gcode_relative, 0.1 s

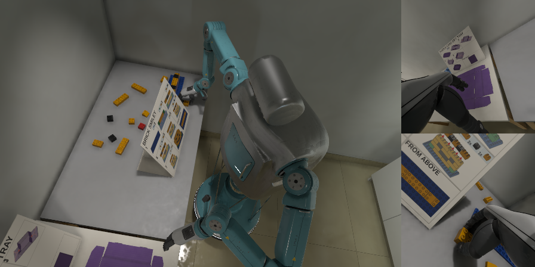R 154 -536 19, 0 0 -100, 87 -49 0, 27, tips 15 26 124, 21 67 125, 4 68 125. L 463 233 243, -1 0 -100, -100 0 1, 96, tips 15 12 123, 21 -106 124, 4 -106 125. Base. Camera 573 398 1232, -29 -48 -83, -92 37 11

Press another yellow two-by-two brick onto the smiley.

T1 G91 G1 X0.5 Y-0.1 Z10.5 A0.1 B0.0 C0.3 S11.7
